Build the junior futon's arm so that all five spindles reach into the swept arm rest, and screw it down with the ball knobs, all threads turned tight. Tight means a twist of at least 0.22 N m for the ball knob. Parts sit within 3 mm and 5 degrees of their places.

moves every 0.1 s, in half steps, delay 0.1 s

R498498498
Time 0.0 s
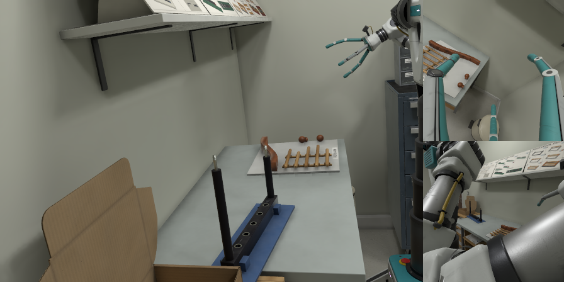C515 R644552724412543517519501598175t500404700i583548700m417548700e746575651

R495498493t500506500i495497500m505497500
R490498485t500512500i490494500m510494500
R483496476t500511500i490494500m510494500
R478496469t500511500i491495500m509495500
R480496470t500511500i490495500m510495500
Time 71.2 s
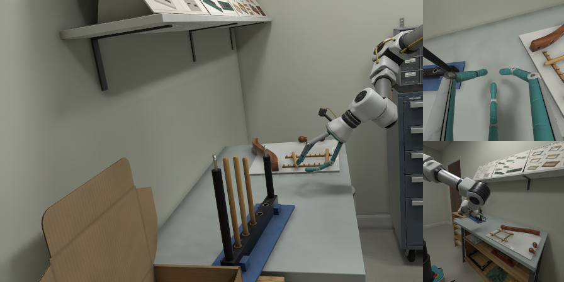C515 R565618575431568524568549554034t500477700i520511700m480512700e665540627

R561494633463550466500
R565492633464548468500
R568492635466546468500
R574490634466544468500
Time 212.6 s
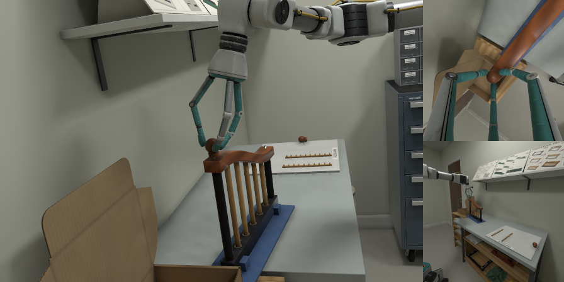C515 R493558458467594492593530478031t500478700i518511700m481511700e591506517

R504496499513442504500t500502499i497498499m503499499
R504496499485532496500t500507498i493494497m507497497e500502502
R502496498462604489500t500512496i489490494m512494495
R504496498454638484500t500512496i486489494m513492495
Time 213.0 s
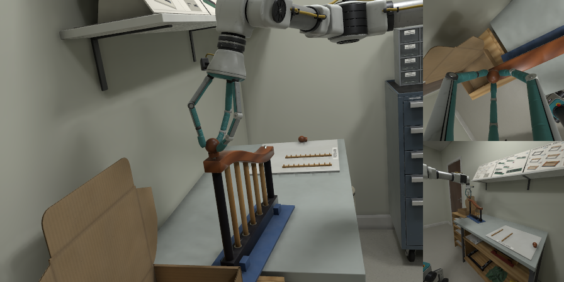C515 R493558458469594488595532505028t500479699i517510700m483511699e591505518

R504496499449650482500i485491494m511490495
R504496499447654481500e497516492
R504498499447656481500t500507498i489495496m506494498
R504498498447656481500i489494496
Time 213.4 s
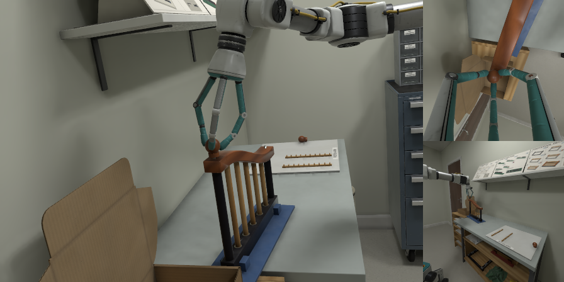C515 R493558458468594488569514429026t500481698i517510700m484510699e591507518

R506498497447656481500t500506499e499514494
R504498498447654481500i488494496
R504498498447654481500t500507499i486493495m509493497
R504500498445654481500t500509498i484493494m510492496
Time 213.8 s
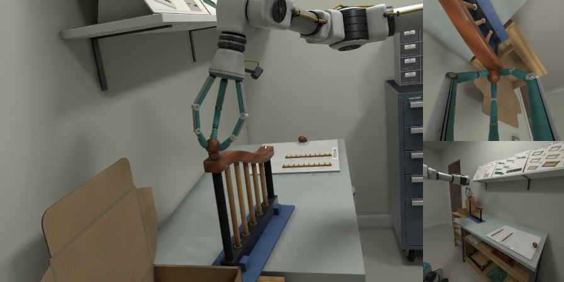C515 R493558458468594489492486401028t500480699i518509700m483511699e591509517

R504498498445656481500m510491496
R504496499445656481500t500510497i484496494e497520490
R504494499447656481500i483496494m509489496
R504496499447656481500
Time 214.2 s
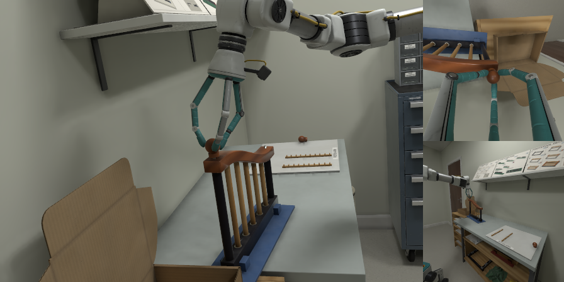C515 R493558458468594488422467448026t500480699i516509699m484512699e591513516

R504498499447654481500
R504498499447654481500t500511497i486493495m509488496e498520488
R504498498447654481500
R504498498447656481500m508487497
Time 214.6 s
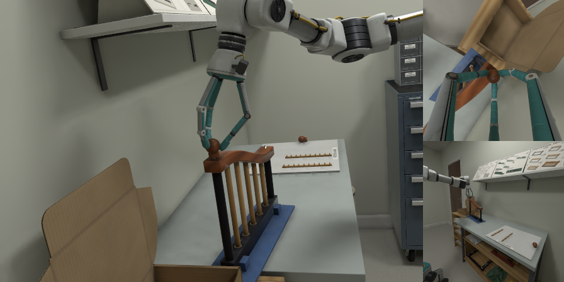C515 R493558458468594488409473532026t500480699i517509699m485512698e591516514

R506498497445656481500i484495495m506487498
R505500495445656481500t500509497i488497496m504492499
R503504496445654481500t500503499i496499499m501497500e500528482
R503506496449646480500t500498501i501500500m500500499
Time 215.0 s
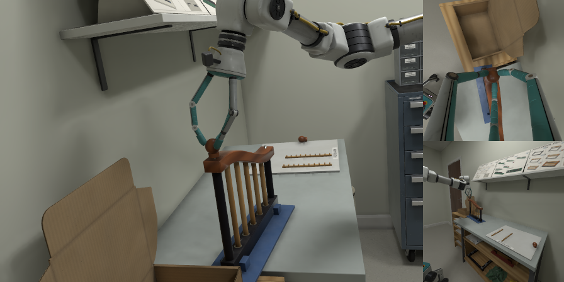C515 R493557458468594488465500594025t500481699i516509699m486512697e591520512

R501506496464608486500t500497501i502500500m498500500
R501504496479564493500t500497500i502501500m497500500
Rt500497500i501501500
Rt500496500i502502500m497501500
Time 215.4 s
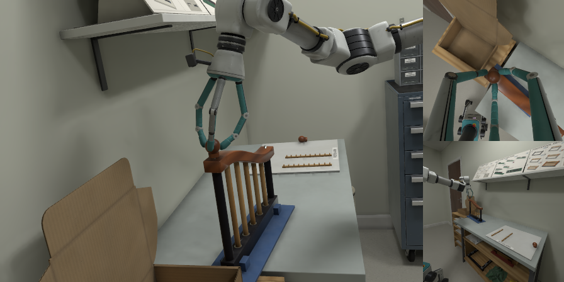C515 R493559458468594488521519596032t500477700i520509699m483514697e591523509

hold
Ri502502500m498500501
R502498498508474503500i501502500
R502496498523430509500m498499502
